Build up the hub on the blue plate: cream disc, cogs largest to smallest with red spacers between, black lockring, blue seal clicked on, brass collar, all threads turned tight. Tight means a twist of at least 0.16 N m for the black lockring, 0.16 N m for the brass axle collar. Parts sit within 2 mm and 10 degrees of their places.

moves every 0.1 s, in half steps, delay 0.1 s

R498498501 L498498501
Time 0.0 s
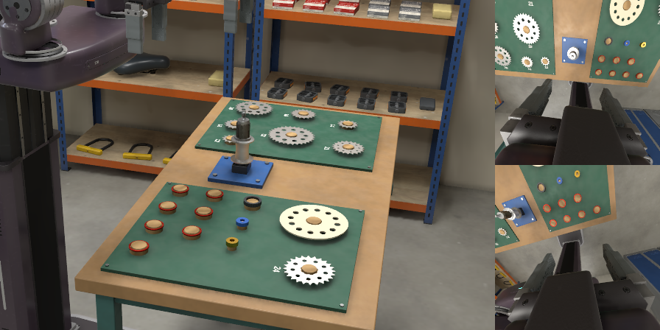C525 R456598600499600501468500405094e400501613 L499603662499600500467500406094e450505690

B503503500
B511510500
B522520500
B532529500
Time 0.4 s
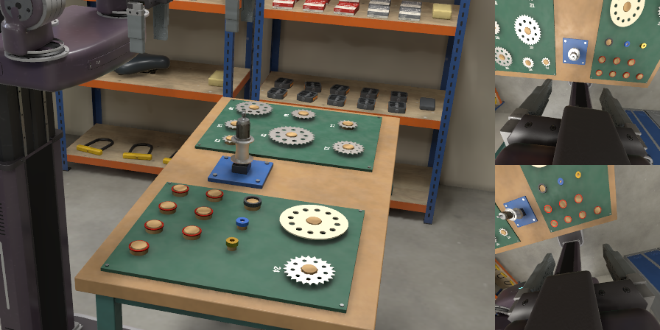C525 R458597601500600501468501405094e402501614 L501602663500600500467500406094e452505691

B539535501
B544539501
B545541501
B544540500
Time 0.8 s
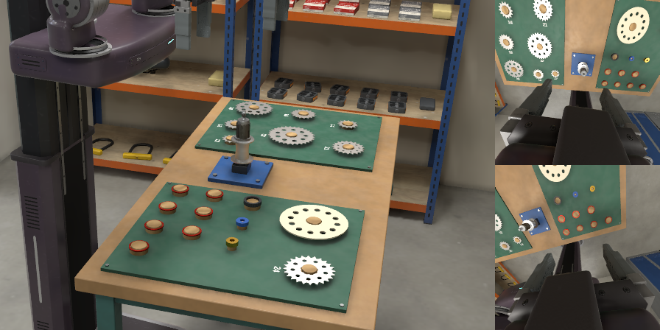C525 R484598612499600501468500405094e427501625 L527603674499600500467500406094e478505702

B539535500
B531528500
B521520501
B511510501
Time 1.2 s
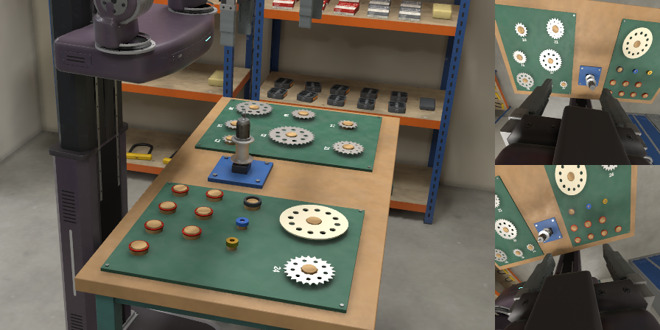C525 R501598619499600500468500405094e442501631 L544603681498600500467499406094e492505708

hold
hold
hold
hold
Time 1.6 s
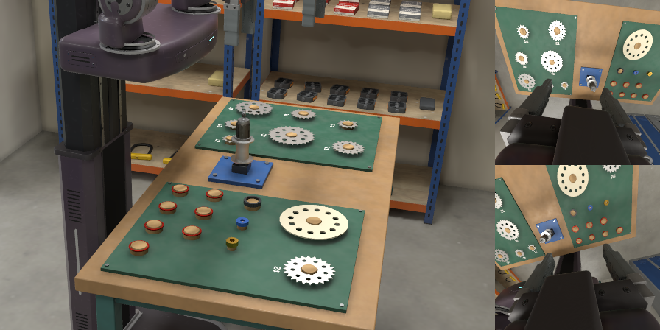C525 R501598619500600501468501405094e445501633 L544602681499600500467500406094e495505710

hold
hold
hold
hold
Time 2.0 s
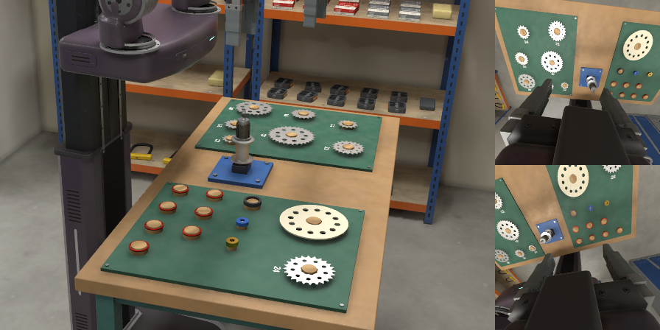C525 R502598620499600501468500405094e446501633 L545603682499600500467500405094e496505710

hold
hold
R506514495500492500500 L500512490499506498500
R515532487499480498500 L501530479499514498500
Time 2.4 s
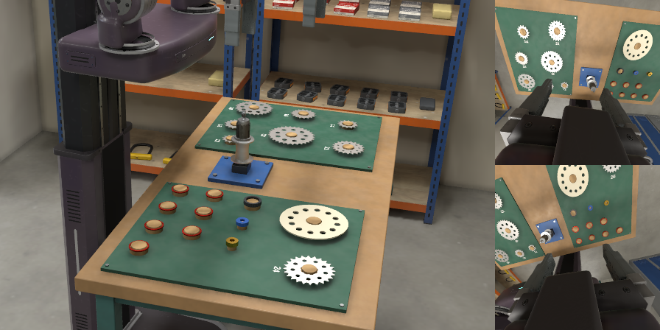C525 R502598619500600501469501405094e446501633 L545603681499600500467500406094e496505710

R528556474499466498500 L502554462500524500500
R536574465500456500500 L503570448500530500500
R541586458498450501500 L501582439500536500500
R542590457499448498500 L502586436499538498500
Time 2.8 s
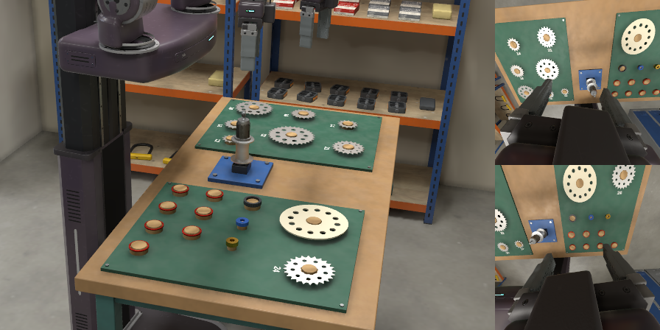C525 R509614613499600500500500400094e464506627 L545618671499600501447500415094e505512700

R541590458499446498500 L499588436499540498500
R541590458499446498500 L497586437499540498500
R541590458497446497500 L497586437499540498500
R541592458497444497500 L499588436499540498500
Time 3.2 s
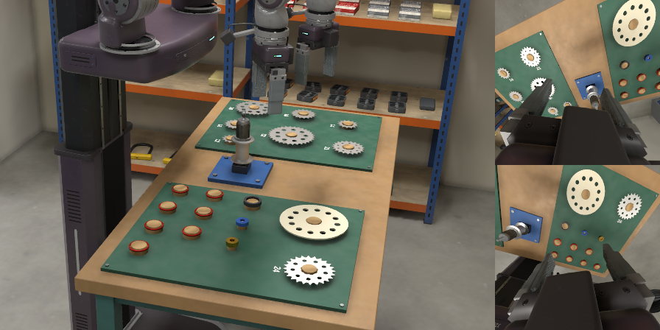C525 R517631605499600501533501406094e478514620 L546634659499600501428500431094e511521690

R542590457499444498500 L500588435497540500500
R544590459499446498500 L502588436497540500500
R544590459499446498500 L500588438499538498500
R542590460499446498500 L500586438499538498500
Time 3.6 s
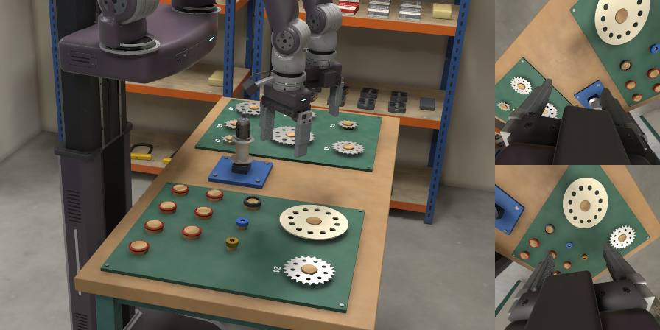C525 R527651596499600500568501426094e494530610 L546653645499600501411500455094e517537676

R544590459497446497500 L500586438497540500500
R542592457497446497500 L502586436497540500500
R542590457499446498500 L502586436497538497500
R542586460499446498500 L500584440497538497500
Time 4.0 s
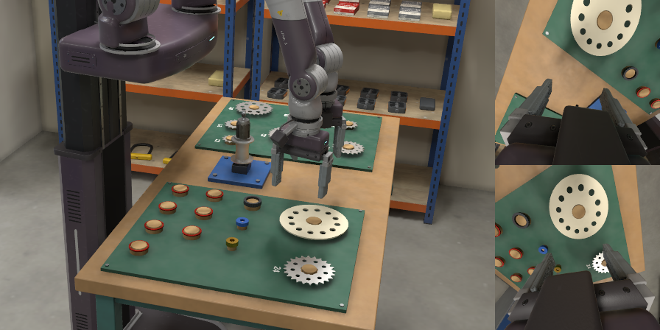C525 R537674586499600501593501463094e506555601 L546675630499600501401500485094e520562663

R537576467499454498500 L501572448499534498500
R529562473497462497500 L501560460497528500500
R519542482497474497500 L501542473497518500500
R511524491499486498500 L500524487499510498500
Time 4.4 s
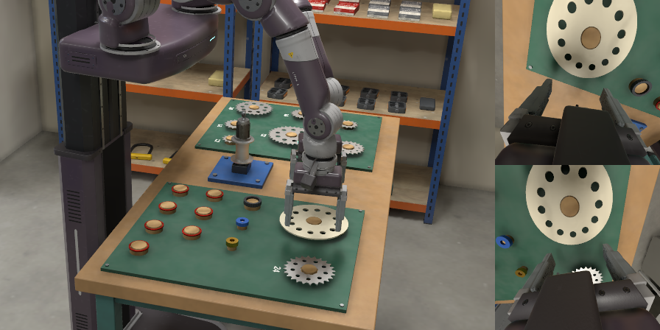C525 R543687580499600500599501489094e509569598 L547687621499600501400499505094e519577660

R506510498 L501510494
R501504502 L499504498
R501500502499500498500
hold
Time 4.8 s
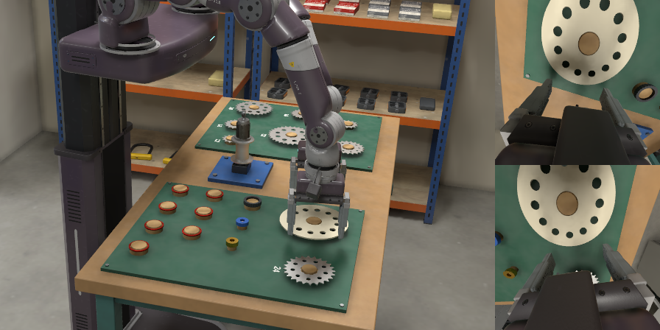C525 R544690579500600500600500493094e509573597 L547690619500600501400500507094e518582659

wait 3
R497496503 L498498504
R497496505 L498496507
R497496505
R498496504
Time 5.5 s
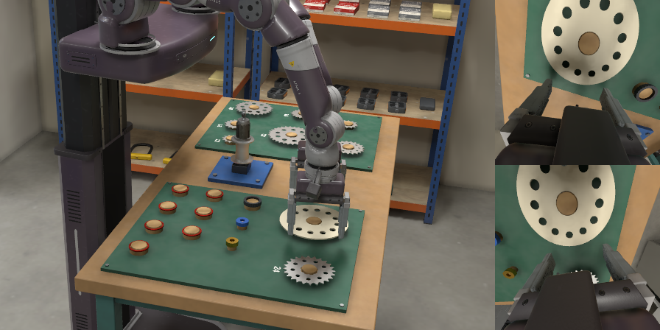C525 R544690579500600500600500493094e509573597 L547690620500600501400500507094e518582659

hold
hold
R498508504 L494512502
R498516507 L491524505498500501500
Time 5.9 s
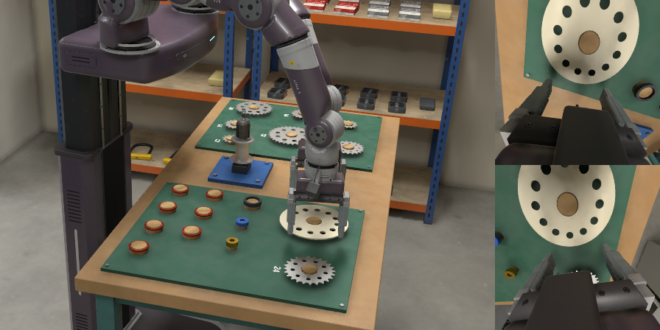C525 R544690579500600500600500493094e509573597 L547690620500600500400500507094e518582659

R498520510 L493528504
R499520508 L497520503
R499518506 L497512503
R500512503
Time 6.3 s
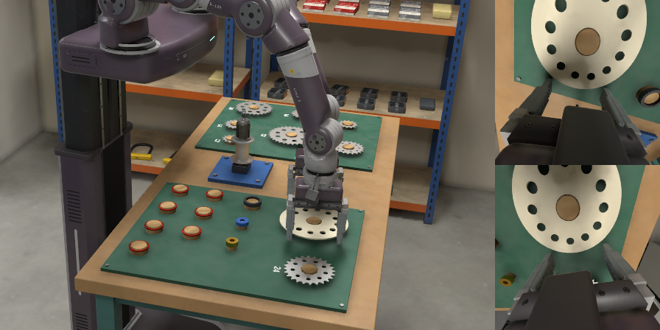C525 R544695580500600500600500493094e510577598 L546695620499600500400499507094e518587659

R497506505 L497498500
R499500508 L497496497
R500496510 L497498497
R499496508 L497498497
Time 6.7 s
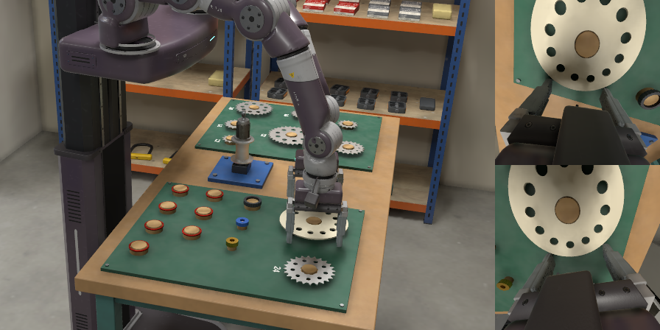C525 R544696581500600500600500493094e510579598 L545696619499600500400499507094e518587659

hold
R498498504 L500496500499500498500
hold
R497498503499500498478 L498498501500500500478
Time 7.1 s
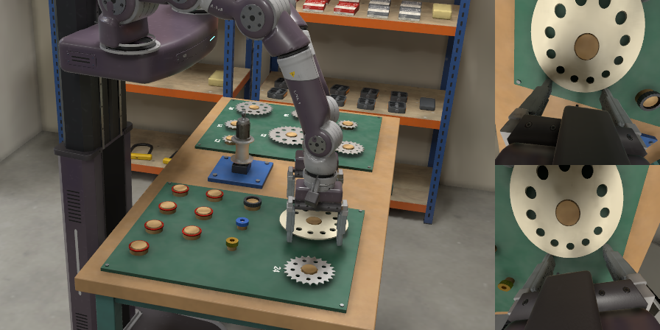C525 R544696582500600500600500493094e510578598 L545696619500600500400500507094e517588659

hold
R498498504500500500500
hold
hold
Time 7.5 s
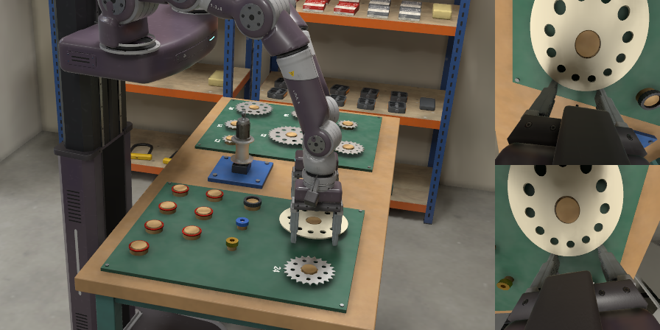C525 R544696581500600499600499493076e510578598 L545696620499600501400499506074e517588659

hold
hold
R499500508503500500506
hold
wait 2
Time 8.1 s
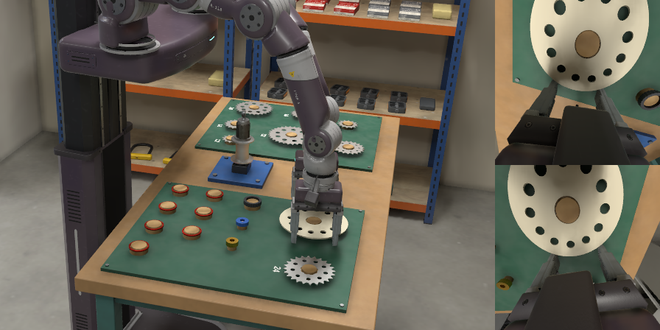C525 R544696581500600499600500493075e510578598 L545696620499600501400499506073e517588659

hold
R499486511 L499482493
R497470515 L498466491
R492454525 L493450501
R482448538 L483442514
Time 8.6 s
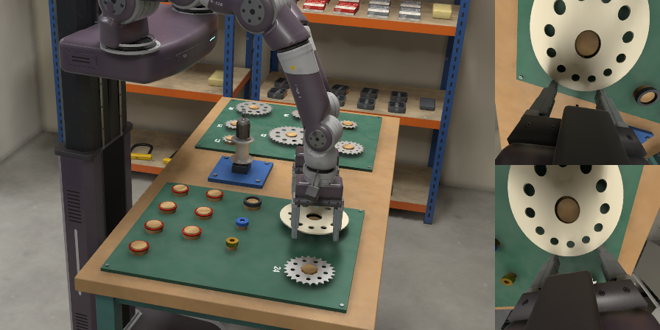C525 R544692581500600498600500493075e510575599 L545692620499600502400499506073e517585659

R475448552 L475442526
R470452561 L470446536
R470454564 L469448538
R468456565 L469448538
